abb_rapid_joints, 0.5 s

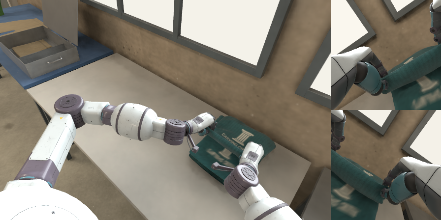R joints 126 43 -89 112 -157 64 -102, 881 -73 953, 53 5 -85, 84 10 53, 0, tips 26 51 151, 30 72 155, 6 64 152. L joints 126 50 -89 113 24 -62 78, 880 140 954, 53 -3 -85, -85 5 -53, 3, tips 16 -50 151, 27 -72 154, 7 -74 155. Torso joints 273. Base. Camera 239 -186 1709, 53 51 -68, 71 -70 3
T_ROB_R: MoveAbsJ [125.7,43.5,-89.2,111.7,-156.7,64.0,-101.8], vmax, fine, tool0;
T_ROB_R: g_MoveTo 0.0;
T_ROB_R: Set_thumb [25.6,51.5,151.5];
T_ROB_R: Set_index [30.3,71.5,155.3];
T_ROB_R: Set_middle [6.0,63.9,152.4];
T_ROB_L: MoveAbsJ [126.1,49.6,-89.2,113.1,24.3,-62.4,77.7], vmax, fine, tool0;
T_ROB_L: g_MoveTo 2.7;
T_ROB_L: Set_thumb [16.0,-50.1,151.1];
T_ROB_L: Set_index [26.7,-71.9,154.0];
T_ROB_L: Set_middle [6.7,-74.5,154.8];
Set_torso [273.4];
Set_base [0.0,0.0,0.0];

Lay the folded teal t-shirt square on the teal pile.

T_ROB_R: MoveAbsJ [123.6,45.4,-90.1,116.9,-159.0,66.6,-99.2], vmax, fine, tool0;
T_ROB_R: Set_thumb [26.3,82.7,136.3];
T_ROB_R: Set_index [28.9,44.9,143.0];
T_ROB_R: Set_middle [6.7,56.7,148.4];
T_ROB_L: MoveAbsJ [123.2,51.5,-89.3,118.3,21.9,-65.7,79.9], vmax, fine, tool0;
T_ROB_L: g_MoveTo 0.0;
T_ROB_L: Set_thumb [25.6,-81.8,136.8];
T_ROB_L: Set_index [28.7,-48.3,143.8];
T_ROB_L: Set_middle [6.7,-60.2,148.1];
